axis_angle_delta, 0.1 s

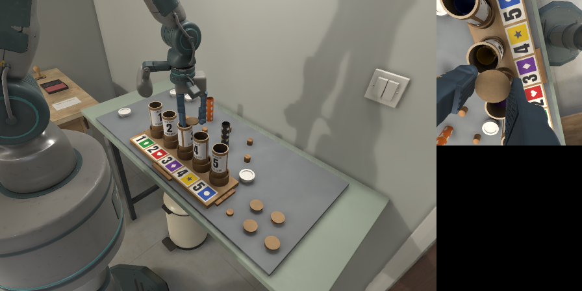R 407 68 207, 0 -1 -100, -97 25 0, 39. Base. Camera 191 -571 667, 35 69 -63, 90 -43 3

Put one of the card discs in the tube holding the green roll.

position: -1.1 5.4 -0.2; rotation: 0.99 0.10 0.09 0.8; gripper: 3.6
base: 0.0 0.0 0.0
